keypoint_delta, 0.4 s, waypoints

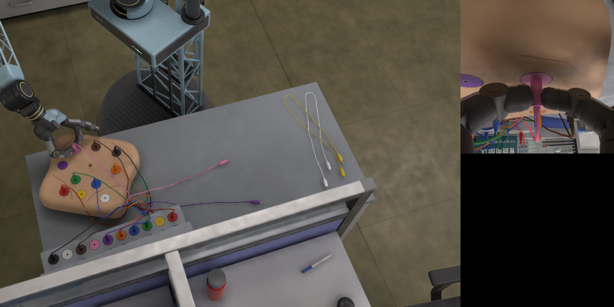R -447 1714 934, 57 78 -25, 49 -8 87, 6, tips 0 -16 157, 30 97 176, 0 13 159, -30 97 175. Base. Camera 1811, 5 88 48, 100 -6 0

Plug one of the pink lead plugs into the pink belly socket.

R500499500499500498503499506t500499500i500501500m500500501r500500500 B500500500
